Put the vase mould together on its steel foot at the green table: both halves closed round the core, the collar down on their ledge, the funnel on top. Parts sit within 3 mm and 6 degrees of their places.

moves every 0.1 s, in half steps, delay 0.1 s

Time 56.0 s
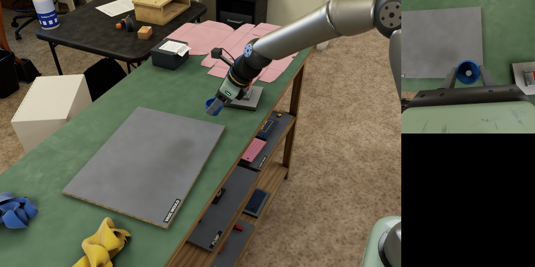C540 R502661475448583519535500594053e586566408

R553480603500516502500
R553480603500518502500
R549482604502518502500
R552482605502516502500
R549488600502512502500
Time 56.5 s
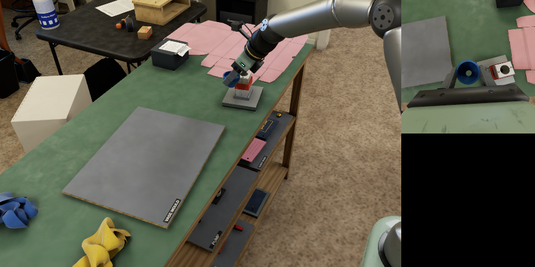C540 R517656505450582528550500587053e589572417

R547494592502510502500
R534506566
R518514535500502500500
R505512514
R502506504
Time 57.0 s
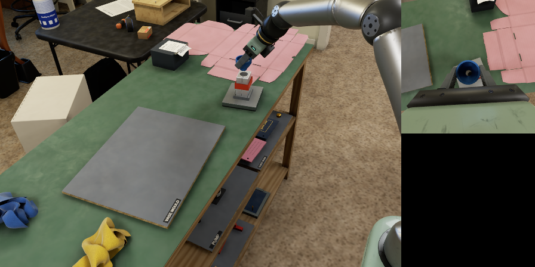C540 R527656525452582532556501583053e590581427

hold
R500500500
hold
hold
hold
R500510498
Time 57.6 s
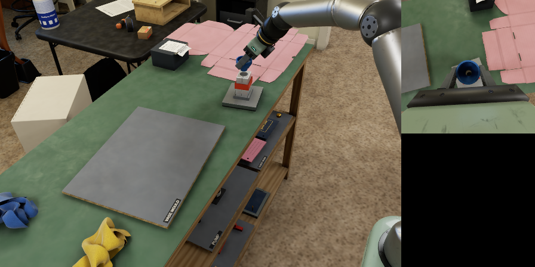C540 R527656526452582532556500583053e590582428

R500520498
R500524498
R500520500
R502520500
R502520500
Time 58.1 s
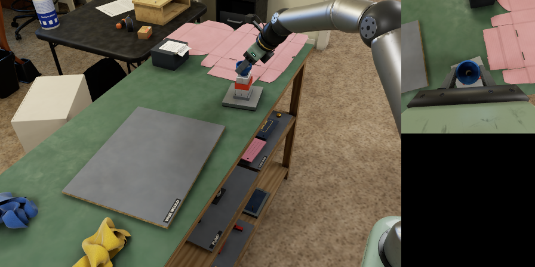C540 R527661526452582532556500583053e590583429

R500512500
hold
hold
R500502500498498498517
hold
R500500502500500500500
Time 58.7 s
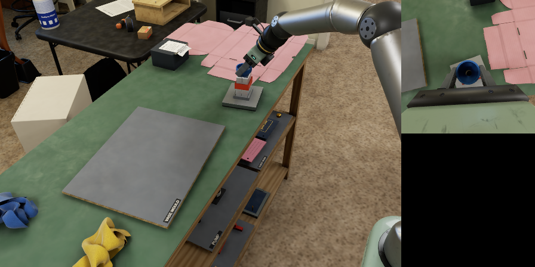C540 R528664526452582531555501583063e590584430

R500498500
R504490496
R508476492
R517458479502502502500
R524446463
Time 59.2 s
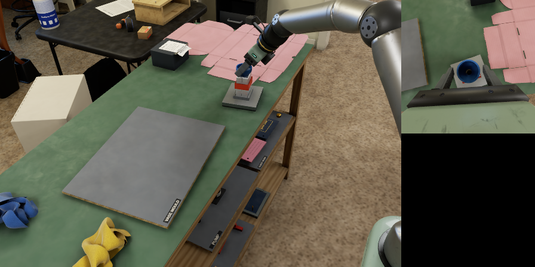C540 R528661525452582531555501583070e591582429

R529438448500500500540
R531440440
R529452444
R520464457
R511482475
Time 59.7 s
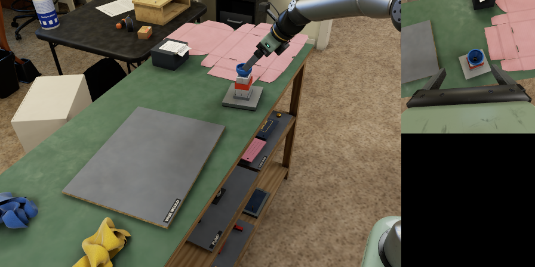C540 R536646511452581533556500583110e598567414

hold
hold
R500500500
hold
hold
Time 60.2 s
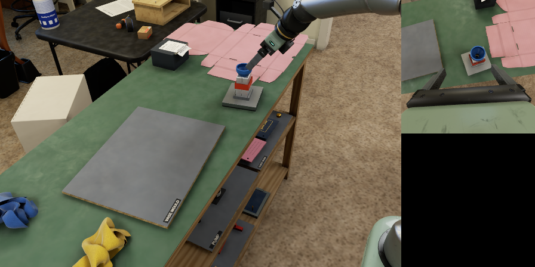C540 R538643508452582532556500583110e599565411

hold
hold
hold
hold
hold
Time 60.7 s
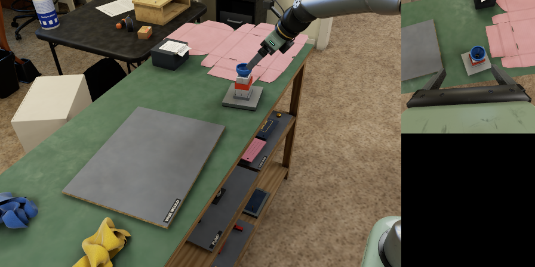C540 R538643508452582532556500583110e599565411

hold
hold
hold
hold
hold
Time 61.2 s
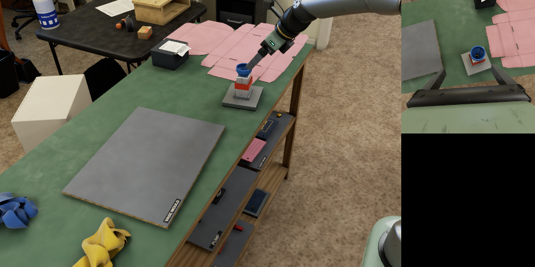C540 R538643508452582532556500583110e599565411

done
